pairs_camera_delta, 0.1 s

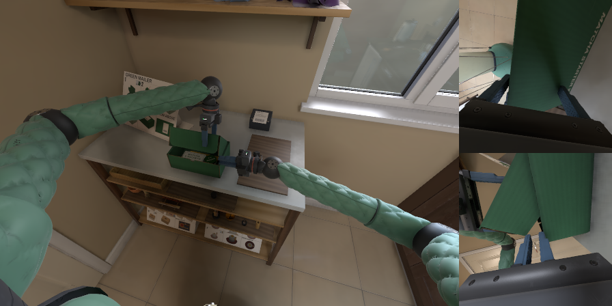R -32 31 768, -96 -12 26, 9 72 68, 15. L -86 -62 795, -8 87 49, 27 -45 85, 96. Base. Camera 671, 0 -71 -70

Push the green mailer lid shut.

R: position x=+0 y=+3 z=+2 rotation rx=+0.4 ry=-1.4 rz=+1.6 grip=+1 | L: position x=-1 y=+8 z=+2 rotation rx=+4.5 ry=+1.1 rz=-1.1 grip=-1 | base forward=+0 left=+0 turn_left=+0.0
